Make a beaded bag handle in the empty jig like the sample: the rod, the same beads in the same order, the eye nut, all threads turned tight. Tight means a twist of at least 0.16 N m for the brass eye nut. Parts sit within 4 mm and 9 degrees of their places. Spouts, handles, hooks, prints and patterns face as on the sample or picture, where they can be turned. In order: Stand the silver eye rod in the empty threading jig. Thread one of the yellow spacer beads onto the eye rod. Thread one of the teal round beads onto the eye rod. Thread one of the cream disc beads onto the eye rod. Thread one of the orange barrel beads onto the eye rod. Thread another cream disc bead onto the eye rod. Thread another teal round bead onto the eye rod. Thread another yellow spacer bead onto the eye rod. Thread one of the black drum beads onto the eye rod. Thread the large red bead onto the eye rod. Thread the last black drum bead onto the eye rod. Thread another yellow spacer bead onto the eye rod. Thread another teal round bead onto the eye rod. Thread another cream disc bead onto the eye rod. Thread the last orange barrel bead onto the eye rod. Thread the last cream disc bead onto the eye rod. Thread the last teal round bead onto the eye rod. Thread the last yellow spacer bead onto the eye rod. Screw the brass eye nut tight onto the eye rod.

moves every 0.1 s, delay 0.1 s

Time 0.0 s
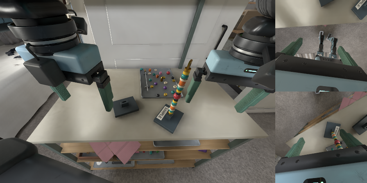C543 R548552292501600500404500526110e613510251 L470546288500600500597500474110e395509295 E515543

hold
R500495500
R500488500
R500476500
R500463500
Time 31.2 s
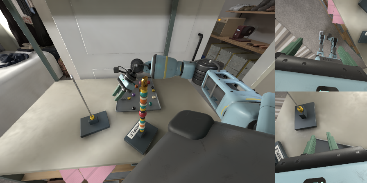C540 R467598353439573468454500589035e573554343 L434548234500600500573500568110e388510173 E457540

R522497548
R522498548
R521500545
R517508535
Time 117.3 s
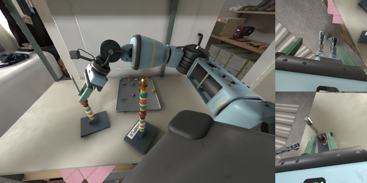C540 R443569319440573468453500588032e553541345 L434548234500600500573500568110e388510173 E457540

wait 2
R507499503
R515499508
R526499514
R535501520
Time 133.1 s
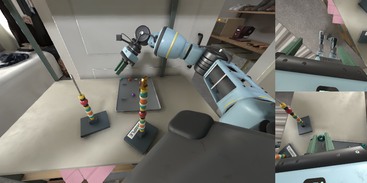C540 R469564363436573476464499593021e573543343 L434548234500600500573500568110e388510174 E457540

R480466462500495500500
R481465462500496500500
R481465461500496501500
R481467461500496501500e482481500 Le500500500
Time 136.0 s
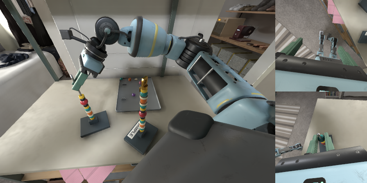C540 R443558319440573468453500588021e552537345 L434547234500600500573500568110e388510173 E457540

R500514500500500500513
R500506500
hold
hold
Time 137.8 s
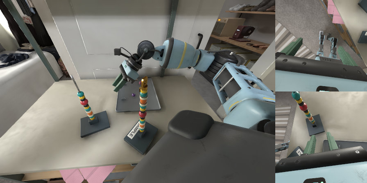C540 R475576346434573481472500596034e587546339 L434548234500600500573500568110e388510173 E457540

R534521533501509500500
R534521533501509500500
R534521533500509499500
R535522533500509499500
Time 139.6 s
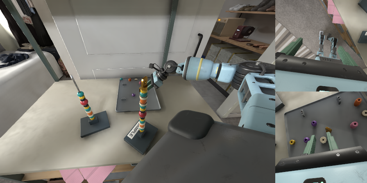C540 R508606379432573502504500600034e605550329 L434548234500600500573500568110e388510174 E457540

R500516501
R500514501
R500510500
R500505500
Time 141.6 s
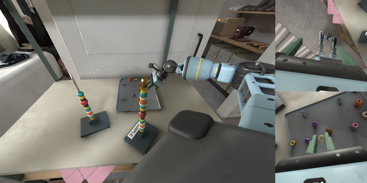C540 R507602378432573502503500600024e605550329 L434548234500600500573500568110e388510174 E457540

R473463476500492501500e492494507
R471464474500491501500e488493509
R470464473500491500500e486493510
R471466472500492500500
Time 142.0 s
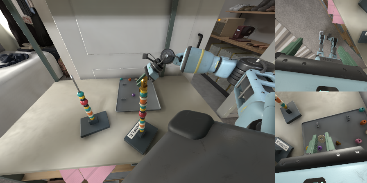C540 R497585368432573495492500600024e602547331 L434548234500600500573500568110e388510174 E457540

R470465472500492500500
R471465473499491500500
R471465473499491500500
R471465473500491500500
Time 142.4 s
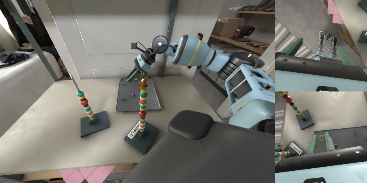C540 R485570356433573486480500598024e593545336 L434548234500600500573500568110e388510174 E457540

R470464473500491501500
R471465474500492501500e470485510
R471466474500492500500e468483509
R471465473500492500500e464483507
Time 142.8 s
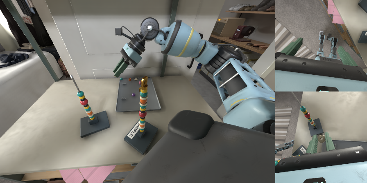C540 R472555344435573478467500594024e580540341 L434548234500600500573500568110e388510174 E457540

R470467472500492500500e465482505
R470469472500492501500
R470479472500494501500
R471490474500497500500
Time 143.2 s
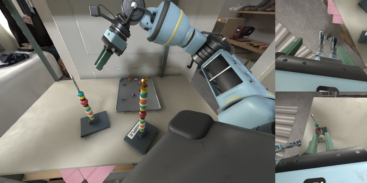C540 R460541332439573470456500590024e565532343 L434548234500600500573500568110e388510174 E457540

R477496480
R484499485
R493501493
hold
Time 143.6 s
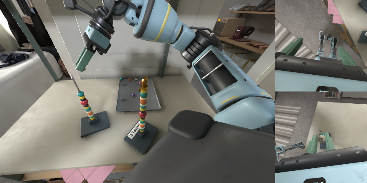C540 R449538322440573469453500589024e554529343 L434548234500600500573500568110e388510174 E457540

R500500500
hold
R499500500
R495500498
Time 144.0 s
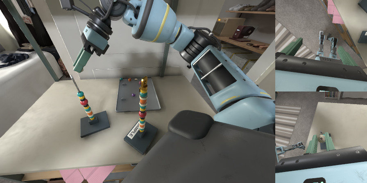C540 R449538322439573469454500589024e554529343 L434548234500600500573500568110e388510173 E457540

R490501495
R486501493
R485502493
R490504496
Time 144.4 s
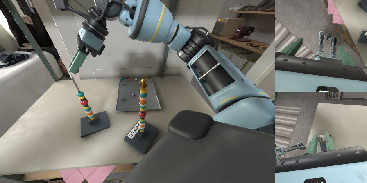C540 R445539320440573468454500589024e551529343 L434548234500600500573500568110e388510173 E457540

R496506498
R499508499
R499509499
R500511499
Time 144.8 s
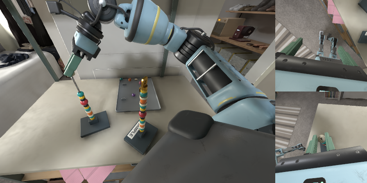C540 R442541319439573469454500589024e548530343 L434548234500600500573500568110e388510173 E457540

R500514499
R500522500500499500500e505508502
R500529501e506511503
R501529500e506512502
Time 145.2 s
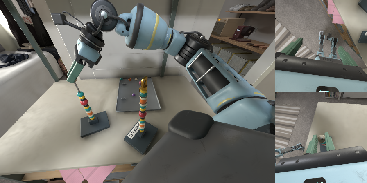C540 R442548319440573468453500588024e549533344 L434548234500600500573500568110e388510174 E457540

R501525500e505512502
R500515500e504506501
R500512500500500500513
hold
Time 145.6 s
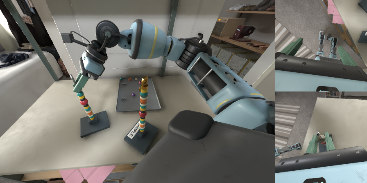C540 R443557319440573468453500588024e552536344 L434547234500600500573500568110e388510173 E457540

R500503500
R500500500
hold
hold
R507499504
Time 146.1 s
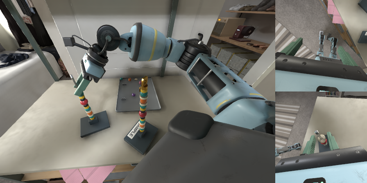C540 R443559319440573468453499588037e552537345 L434547234500600500573500568110e388510173 E457540

R515499508500501500495
R525500517
R530502525500503500500
R527509536500506500500
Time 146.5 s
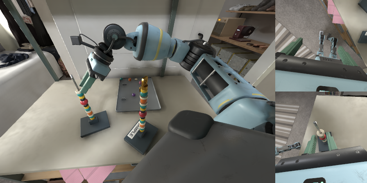C540 R449559323439573469454499589032e558538345 L434547234500600500573500568110e388510174 E457540

R520516545500509500500
R515520549500512499500
R514520551500513499500e518504497
R515520551500512500500
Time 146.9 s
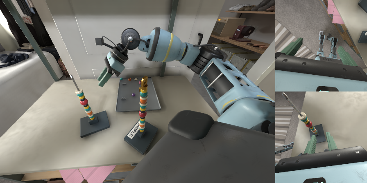C540 R458565341436573477465500594032e569542344 L434547234500600500573500568110e388510173 E457540

R515520551500512500500
R515521550500512500500
R515519550501512500500
R515520551501512500500
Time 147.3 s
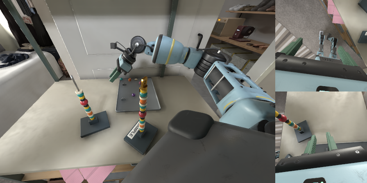C540 R464574363433573488483500598032e574545343 L434548234500600500573500568110e388510173 E457540

R515520550500512500500
R515520550500512500500
R515520551500513500500
R515519550501513500500
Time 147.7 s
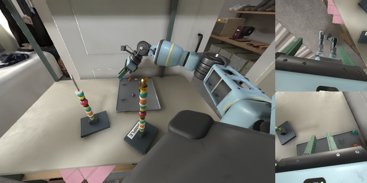C540 R470582385432573500500500600032e574549343 L434548234500600500573500568110e388510173 E457540

R516520550501512499500
R516520551501512499500e482504504
R515521549500512500500
R512523539501510500500
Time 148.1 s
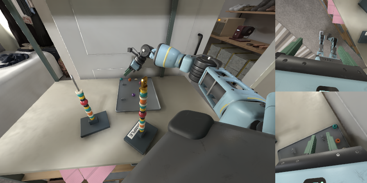C540 R477591406433573512518500598032e568551344 L434548234500600500573500568110e388510173 E457540

R509527527501507500500
R504524515501504500500
R501518507500502500500
R500510501
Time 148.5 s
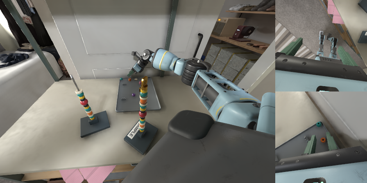C540 R481602419435573520529500596032e561556344 L434548234500600500573500568110e388510173 E457540

R500503500
hold
hold
R500505500
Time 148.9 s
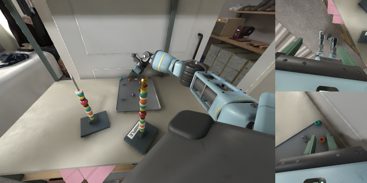C540 R481604419435573520529500596032e560557344 L434548234500600500573500568110e388510173 E457540

R500511499
R499516498
R499516498
R499514499
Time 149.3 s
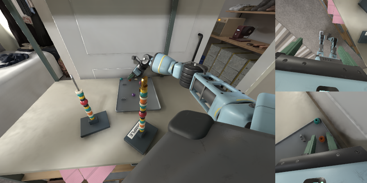C540 R480610419435573520529500596032e560559344 L434548234500600500573500568110e388510173 E457540

R500510500
R500505500
hold
hold
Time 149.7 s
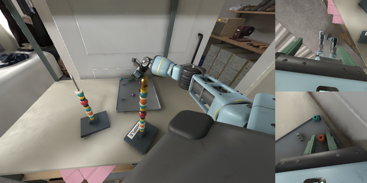C540 R480612419435573520529500596032e559561344 L434548234500600500573500568110e388510173 E457540

R500500500500500500484
hold
hold
hold
hold
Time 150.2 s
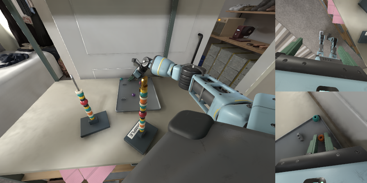C540 R480612419435573520529500596020e559561344 L434548234500600500573500568110e388510173 E457540

R500500500500500500494
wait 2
R500493500
R499483499
R499471496500499500500
R497463491500497500500
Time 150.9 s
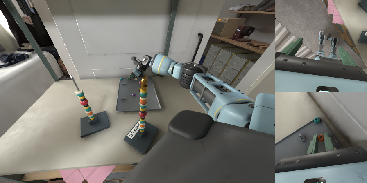C540 R480608418435573520529500596020e560559344 L434548234500600500573500568110e388510173 E457540

R493461480500494500500
R488463469500492500500
R486467461499490500500
R485468458499489500500e514486498
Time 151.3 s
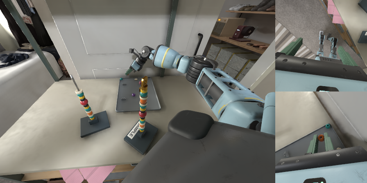C540 R477591409433573515521499598020e567552344 L434548234500600500573500568110e388510173 E457540

R485468457500488500500e510486499
R485468456500488500500e509487498
R485469457499489500500e506488498
R485470457499488500500
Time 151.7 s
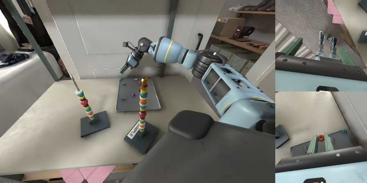C540 R471578390432573503504499600020e572547344 L434548234500600500573500568110e388510173 E457540

R485469457499488500500
R485469457500488501500
R485468457500489501500
R485469457499489500500
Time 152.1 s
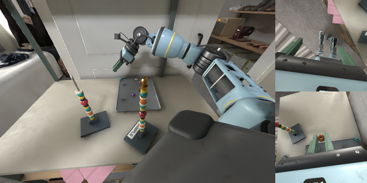C540 R465564372432573492487499599020e571542344 L434548234500600500573500568110e388510173 E457540

R485468457499488500500
R485468457500488500500
R486469457500488500500e485484501
R486469458500489500500e482484500
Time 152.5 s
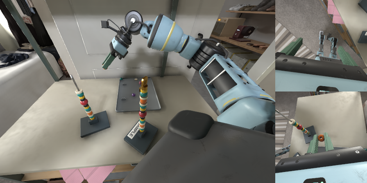C540 R459551353435573480470500595020e567538344 L434548234500600500573500568110e388510173 E457540

R485470457500489500500e482485499
R485474457500490500500e480487499
R485481457499492500500e484487498
R487489460499495500500e487490498
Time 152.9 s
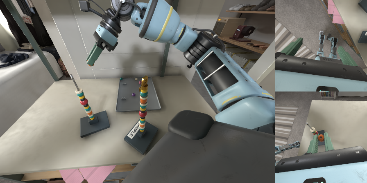C540 R453538334439573470456499590020e559531344 L434547234500600500573500568110e388510173 E457540

R490497469e491495499
R493500479
R496500490
hold
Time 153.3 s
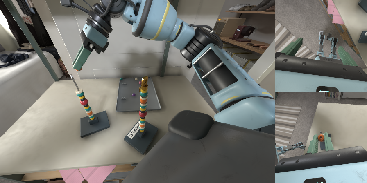C540 R449537322440573468453500588020e554528343 L434547234500600500573500568110e388510173 E457540

R500500500
hold
R500500500
R496501498
R491501496
R487501495
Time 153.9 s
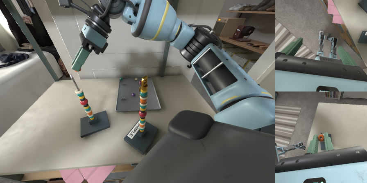C540 R448537321440573468453500588020e553528343 L434547234500600500573500568110e388510173 E457540

R487502495
R492504496
R496506497
R499507498
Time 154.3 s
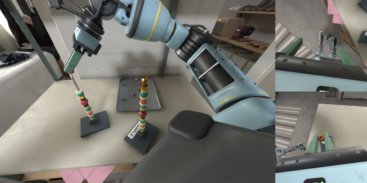C540 R443539319440573468453500588020e549528343 L434547234500600500573500568110e388510173 E457540

R499508499
R500510500
R500513500
R500520500
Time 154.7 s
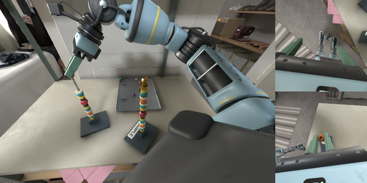C540 R443542319440573468453500588020e549529343 L434547234500600500573500568110e388510173 E457540

R500527500
R501526500
R501521500
R500515500
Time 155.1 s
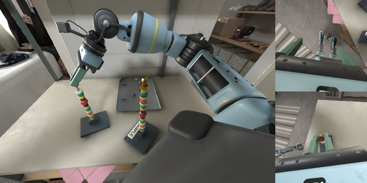C540 R443552319440573468453500588020e551534344 L434547234500600500573500568110e388510173 E457540

R500511500500499500513
hold
R500501500500500500500
hold
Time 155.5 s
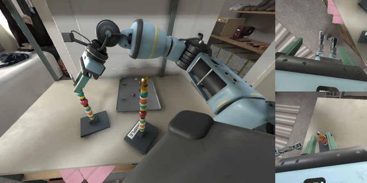C540 R443556319440573468453500588033e552536344 L434547234500600500573500568110e388510173 E457540

hold
hold
R507500504
R515499508500501500503
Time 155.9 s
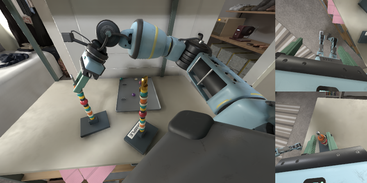C540 R444556319440573468453500588033e553536345 L434547234500600500573500568110e389510173 E457540

R525500516500502500500e526501500
R531502524500504499500e531499499
R529509534500509497500
R524516542501514495500
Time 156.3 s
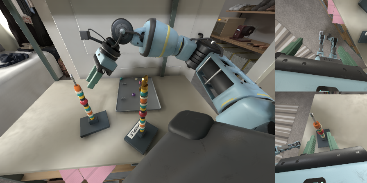C540 R454556327439574471457500591036e562536344 L434547233500600500573500568110e388509173 E457540

R520520546501517495500
R519521547501518496500
R519520548501518496500
R519520548501518497500
